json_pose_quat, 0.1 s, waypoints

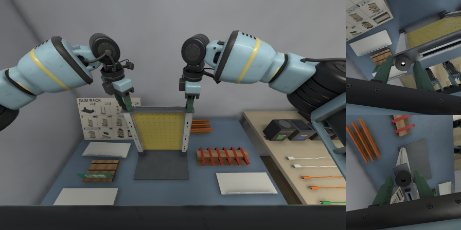R 493 -68 409, 0 0 -100, -100 7 0, 43. L 493 195 411, 0 0 -100, -58 -81 0, 43. Base. Head 0 43. Camera 121 0 708, 73 0 -69, 0 -100 0
{"right": {"position": [0.493, -0.068, 0.409], "rotation": [0.001, 0.683, -0.731, 0.000], "gripper": 0.043}, "left": {"position": [0.493, 0.195, 0.411], "rotation": [0.001, -0.952, 0.306, -0.001], "gripper": 0.043}, "base": [0.000, 0.000, 0.000], "head": [-0.001, 0.758]}

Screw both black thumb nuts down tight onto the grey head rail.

{"right": {"rotation": [0.001, 0.799, -0.601, 0.001]}, "left": {"position": [0.494, 0.196, 0.411], "rotation": [0.001, -0.992, 0.127, 0.000]}, "base": [0.000, 0.001, 0.000], "head": [-0.006, 0.762]}
